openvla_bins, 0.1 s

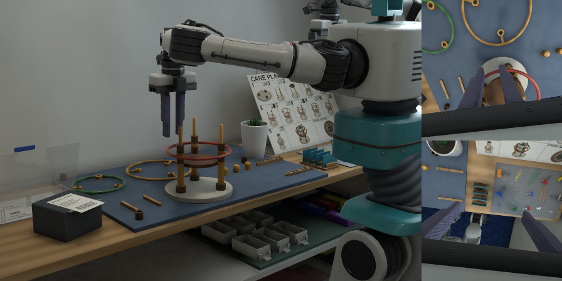R 377 -225 1897, 0 97 25, 78 -15 61, 128. L -107 -25 1644, -2 96 27, 81 -14 57, 31. Base. Camera 552, 0 -97 -25

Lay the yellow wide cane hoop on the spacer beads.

128 128 128 128 128 128 255 132 130 146 128 128 128 47 128 128 128
